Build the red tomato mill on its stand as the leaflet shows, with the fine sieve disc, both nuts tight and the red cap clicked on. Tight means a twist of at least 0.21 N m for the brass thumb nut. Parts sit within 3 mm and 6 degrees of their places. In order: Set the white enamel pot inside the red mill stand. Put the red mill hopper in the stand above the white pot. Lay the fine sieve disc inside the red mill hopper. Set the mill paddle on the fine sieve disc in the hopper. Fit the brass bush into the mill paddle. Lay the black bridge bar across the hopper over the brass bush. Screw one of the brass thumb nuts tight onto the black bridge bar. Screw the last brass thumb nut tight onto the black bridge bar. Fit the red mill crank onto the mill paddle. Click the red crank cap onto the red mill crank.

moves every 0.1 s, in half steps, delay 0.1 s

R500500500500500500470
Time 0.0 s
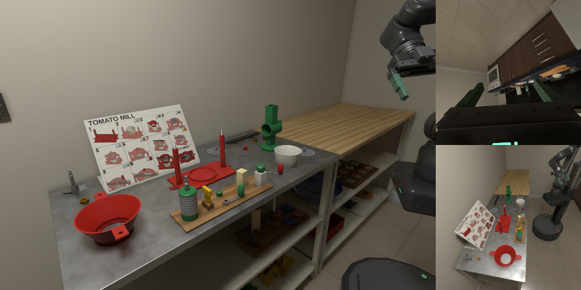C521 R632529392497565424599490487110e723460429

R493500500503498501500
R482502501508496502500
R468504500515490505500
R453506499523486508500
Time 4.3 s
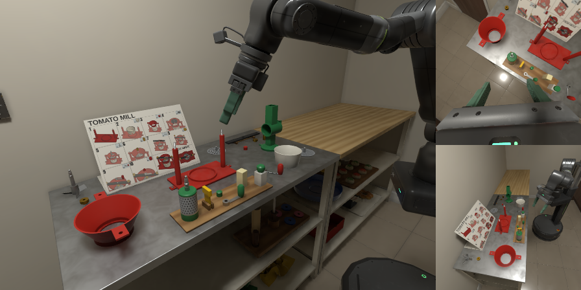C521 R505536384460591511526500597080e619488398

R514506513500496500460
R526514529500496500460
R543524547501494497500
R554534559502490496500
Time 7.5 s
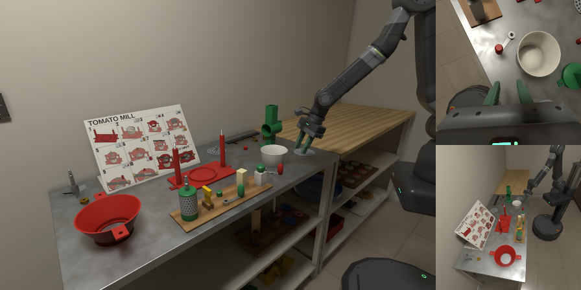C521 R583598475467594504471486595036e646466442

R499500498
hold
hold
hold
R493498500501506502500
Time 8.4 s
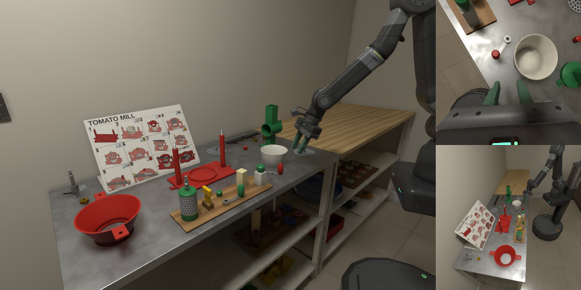C521 R578598475467594507480486597036e643467441

R446496503499534503500
R445496501499536503500
R448498502501534502500
R458514503501524502500
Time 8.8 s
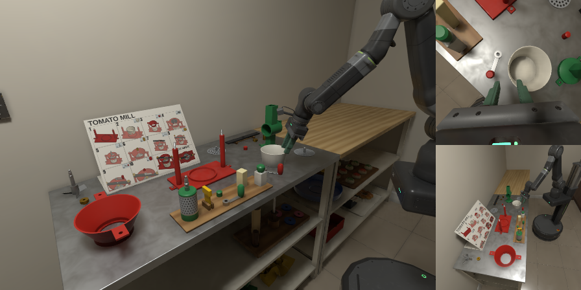C521 R566597475469594515506486599036e636471439

R470532508499514503500
R480544509499506503500
R485548511501502502500
R489540509
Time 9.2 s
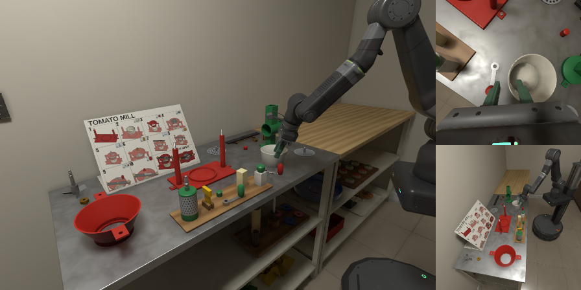C521 R558604477471594519518486597036e627477440

R492528507
R498512504
R503502501
hold
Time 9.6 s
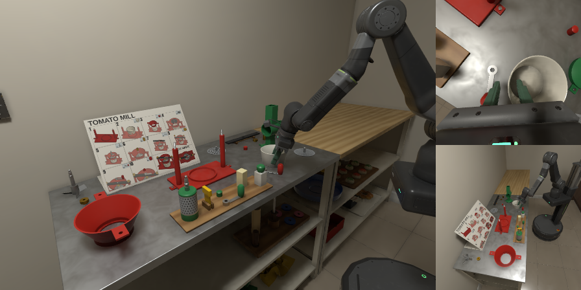C521 R556611478471594520519485597036e622481442

hold
R502498499500500500464
hold
hold
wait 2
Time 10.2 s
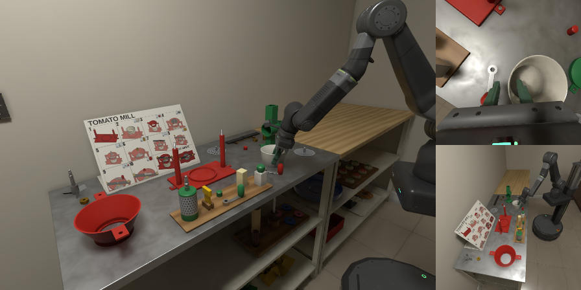C521 R556611478471594520519485597027e622481442

hold
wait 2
R502496499
R501480497
R498462492500496500500
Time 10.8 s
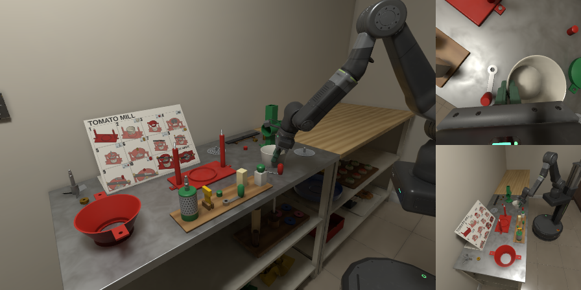C521 R556610478471594520519485597005e622481442

R490448474500484500500
R480440454500472500500
R472436440500466500500
R467438438500464500500
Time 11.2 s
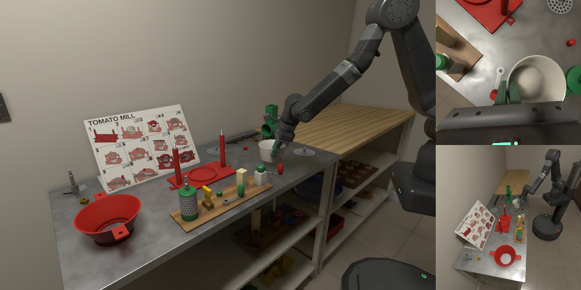C521 R554600472469594516507486599005e628476438

R453440439500464500500
R440440444500464500500
R428444451501466502500
R420448456501468502500
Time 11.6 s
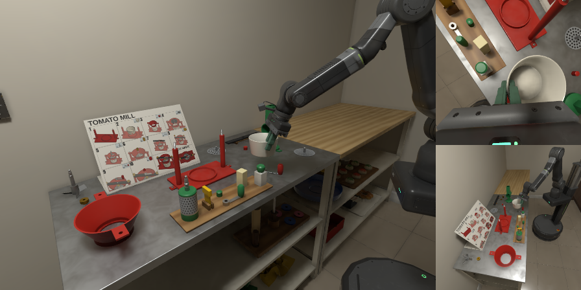C521 R543587459466594507480486597005e631473433

R412452463500472500500
R409456469500474500500
R404470474501474502500
R403486480501476502500
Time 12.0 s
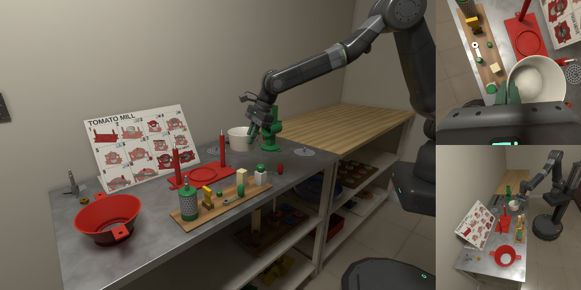C521 R524577451466594499459486590005e624479431

R404514490501480502500
R410538501499486503500
R424562512499490503500
R438576520
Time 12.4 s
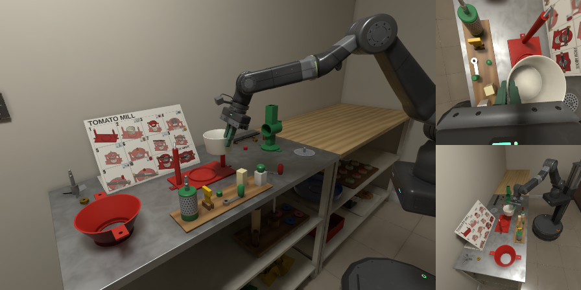C521 R502580448466594493445486582005e608494432

R450580522
R459578521501500502500
R472562519
R481542515
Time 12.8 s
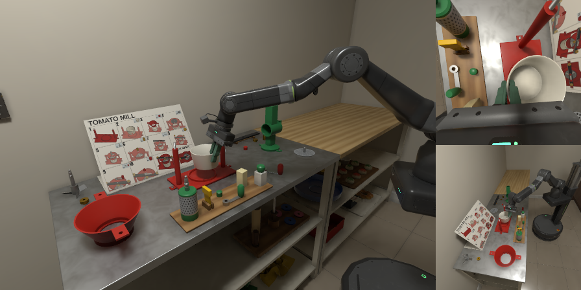C521 R490598451466594492443486581005e595512434

R492516509
hold
R503496501
hold
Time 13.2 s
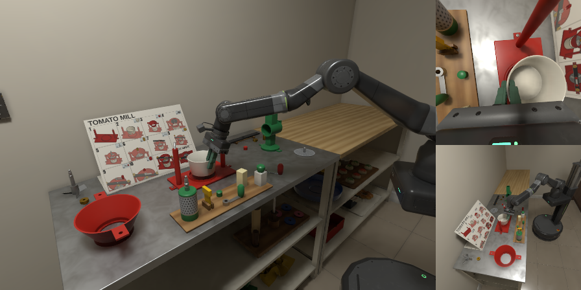C521 R487604453466594492443486581005e593518435

hold
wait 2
R504494502
hold
hold
